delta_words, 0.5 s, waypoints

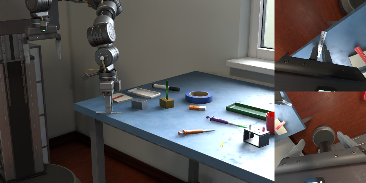R -361 330 1567, 0 100 0, -85 0 -53, 110. L -116 521 1507, 0 100 0, 11 0 99, 14. Camera 533, -1 29 96, 100 2 0

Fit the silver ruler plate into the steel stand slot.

R right 1 near 1 L left 2 down 2 near 15 tipaway 0 close 4
